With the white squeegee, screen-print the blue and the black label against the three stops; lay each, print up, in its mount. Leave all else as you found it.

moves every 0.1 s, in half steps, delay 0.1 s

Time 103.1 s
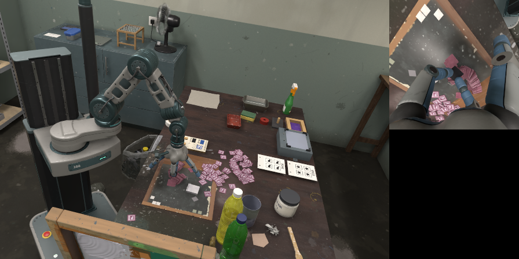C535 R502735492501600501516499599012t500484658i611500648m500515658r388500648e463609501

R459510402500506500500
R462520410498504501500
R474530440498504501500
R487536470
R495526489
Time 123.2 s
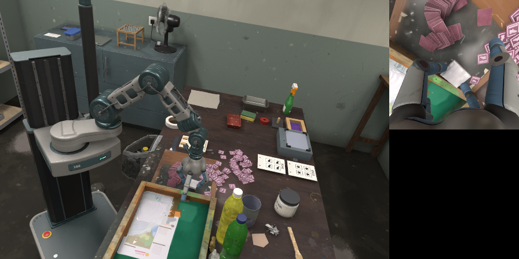C535 R522736481501600500593499463051t500465657i603500653m500535657r395500653e474618494

R409494470501574502500i497500502r498500498e449470496
R406498470501576502500e448478499
R406500473501576502500e452478494
R407500471498574501500
R408500469498574501500
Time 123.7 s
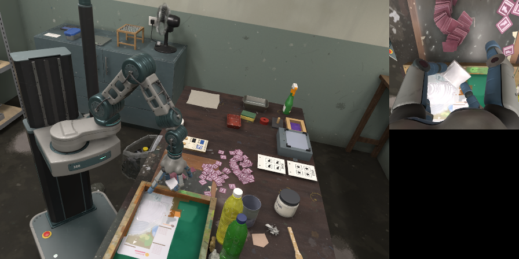C535 R498733474501600501551500414051t500465657i598500656m500535657r392500651e460610493

R409502470501574502500
R412508471501572502500
R420518472500566500500
R448530485500542500500
R479538495
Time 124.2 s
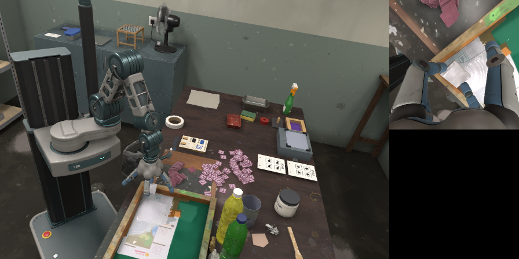C535 R475735466501600500487500401051t500465657i598500656m500535657r392500651e450606488

R496534498499502503500
R502524499
R498514501
hold
hold
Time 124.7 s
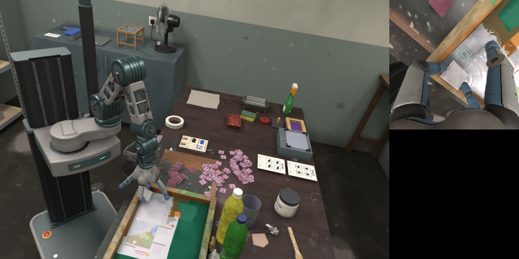C535 R473742465500600500480500402051t500465657i598500656m500535657r392500651e454610483

hold
Rt500508498i502500498r499500499
Ri493500503
hold
Rt500508498
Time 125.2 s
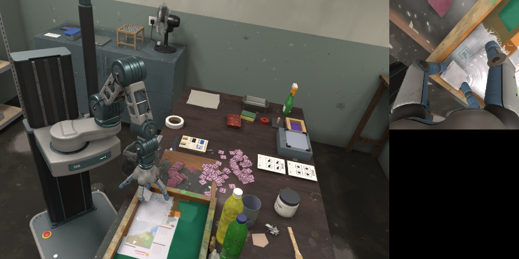C535 R473742465500600500480500402051t500465657i595500657m500535657r391500650e454610483

Ri493500503
Rt500507498i493500503
Ri493500502
Ri493500502
Ri493500502
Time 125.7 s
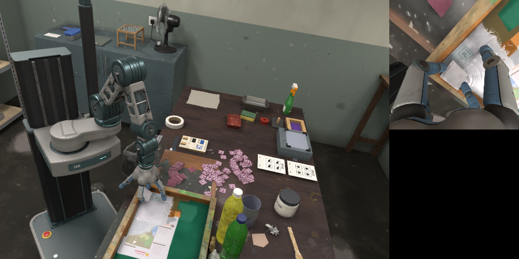C535 R473742465500600500479500402051t500465657i585500661m500534657r391500650e454610483

hold
hold
Ri485500503
Ri485500503
Ri485500502
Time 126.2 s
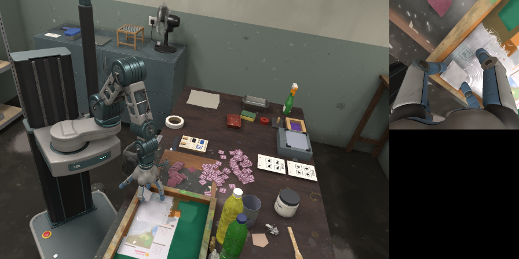C535 R473742465500600500479500402051t500465657i573500664m500534657r391500650e454610483

Ri485500501
Ri485500501
Ri485500500
hold
hold
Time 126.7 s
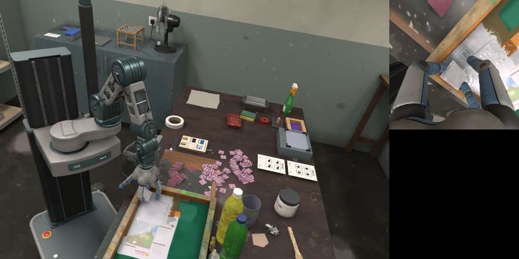C535 R473742465500600500479500402051t500465657i551500666m500534657r391500650e454610483

hold
hold
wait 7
R498500501
R511486498502498511500
R527472496504498524500
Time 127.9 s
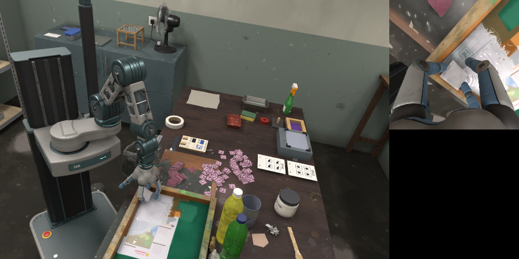C535 R473742465499600500480500402051t500464657i548500665m500534657r391500650e454610483

R549476490508500536500
R564492487509500545500
R570502486510500549500
R569506487510500549500
R556512490508500540500
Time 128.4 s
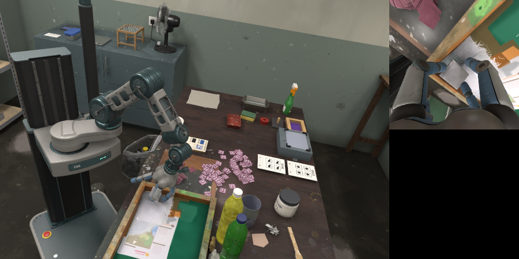C535 R486738462463593508480500402051t500464658i548500665m500534657r391500650e470619482

R542520493506500530500
R520524498503500515500
R506528501502498506500i485500497
R494524502501498502500i485500496
Ri486500496
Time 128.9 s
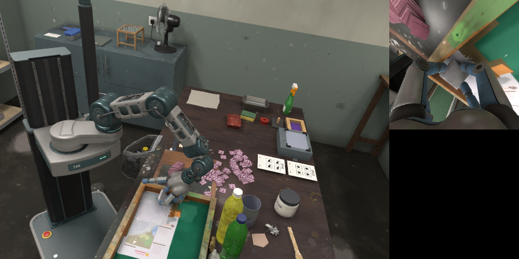C535 R494742461447584511480500402050t500465657i530500662m500534657r391500650e485635477

R483510504i486500495m500483494
R473510506i486500495
R465510509i486500495
R461508510
R461508510
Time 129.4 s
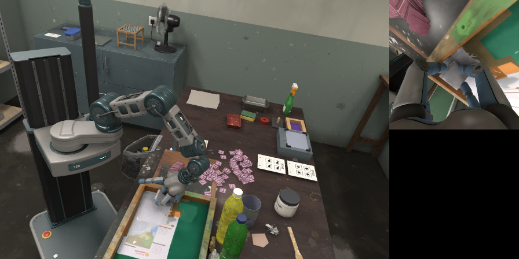C535 R490742462448585511480500402050t500465657i527500661m500534657r391500650e483634478

R461508510
R461508510
R461508510
R462508509
R465506509
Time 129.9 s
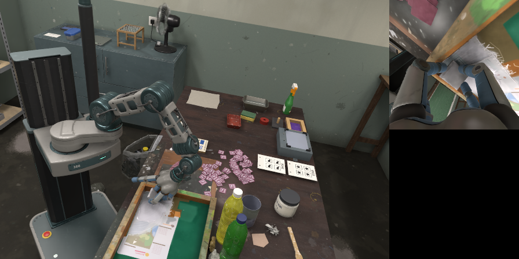C535 R482742463448585511480500402050t500465657i527500661m500534657r391500650e480630478

R476492507499500498500
R486478505499500491500e473472514
R497468502498500489500e469466519
R500468500499498491500i488500495
R502482499499498496500
